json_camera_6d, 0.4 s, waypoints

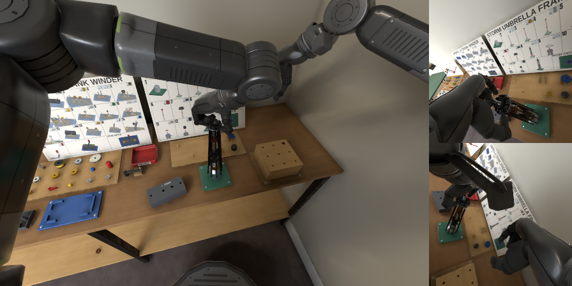R 152 -141 494, 0 67 75, -85 -39 35, 20, tips 15 22 124, 15 71 126, 7 44 74, -10 40 66, -21 39 59. L -3 -44 482, -1 66 75, 78 47 -41, 30, tips 16 -16 107, 16 -78 108, 6 -43 74, -10 -40 66, -21 -39 60. Base. Head 1 44. Camera 592, 0 -67 -74
{"right": {"position": [0.152, -0.141, 0.494], "rotation": [-0.522, 0.636, -0.568, -0.853, -0.388, 0.349], "gripper": 0.020, "thumb": [0.015, 0.022, 0.124], "index": [0.015, 0.071, 0.126], "middle": [0.007, 0.044, 0.074], "ring": [-0.010, 0.040, 0.066], "little": [-0.021, 0.039, 0.059]}, "left": {"position": [-0.003, -0.044, 0.482], "rotation": [0.624, -0.581, 0.522, 0.782, 0.473, -0.407], "gripper": 0.030, "thumb": [0.016, -0.016, 0.107], "index": [0.016, -0.078, 0.108], "middle": [0.006, -0.043, 0.074], "ring": [-0.010, -0.040, 0.066], "little": [-0.021, -0.039, 0.060]}, "base": [0.000, 0.000, 0.000], "head": [0.019, 0.766]}

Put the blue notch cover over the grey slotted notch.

{"right": {"position": [0.152, -0.141, 0.494], "rotation": [-0.522, 0.636, -0.568, -0.853, -0.388, 0.349], "gripper": 0.030, "thumb": [0.015, 0.015, 0.124], "index": [0.015, 0.078, 0.126], "middle": [0.007, 0.044, 0.074], "ring": [-0.010, 0.040, 0.066], "little": [-0.022, 0.039, 0.059]}, "left": {"position": [-0.003, -0.059, 0.467], "rotation": [0.627, -0.579, 0.521, 0.779, 0.475, -0.409], "gripper": 0.031, "thumb": [0.016, -0.016, 0.107], "index": [0.016, -0.077, 0.108], "middle": [0.006, -0.043, 0.074], "ring": [-0.010, -0.040, 0.066], "little": [-0.021, -0.039, 0.060]}, "base": [0.000, 0.000, 0.000], "head": [0.017, 0.765]}
